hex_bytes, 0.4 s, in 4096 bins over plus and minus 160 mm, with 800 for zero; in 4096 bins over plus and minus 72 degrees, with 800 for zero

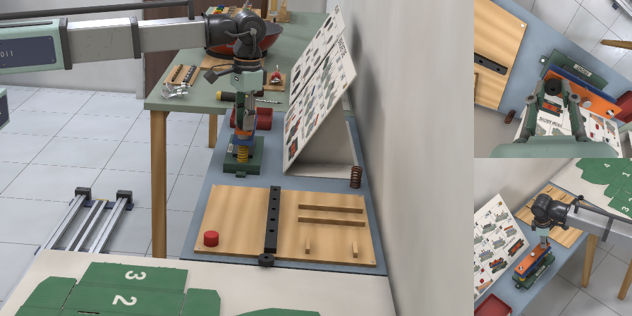R 39 558 1531, 0 100 0, -46 0 89, 29. Camera 1487, 2 39 92, 100 -4 0

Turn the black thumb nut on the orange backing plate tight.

80080080080180078ACC4
